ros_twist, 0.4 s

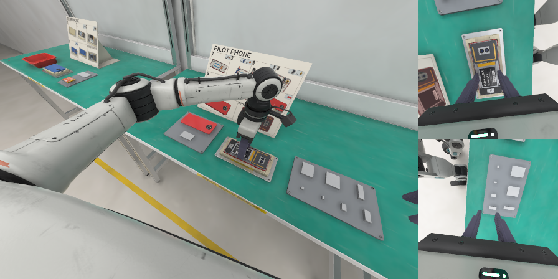R 358 -367 148, 0 0 -100, 98 -22 0, 40. L 483 -2 42, 0 0 -100, -97 23 0, 55. Base. Camera 144 24 464, 62 20 -76, 31 -95 0

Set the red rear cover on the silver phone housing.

right_twist: {linear: {x: 0.000, y: 0.000, z: 0.000}, angular: {x: 0.00, y: 0.00, z: 0.00}}
right_gripper: {position: 0.040}
left_twist: {linear: {x: 0.000, y: 0.000, z: 0.009}, angular: {x: 0.00, y: 0.00, z: 0.00}}
left_gripper: {position: 0.058}
cmd_vel: {linear: {x: 0.000, y: 0.000}, angular: {z: 0.000}}
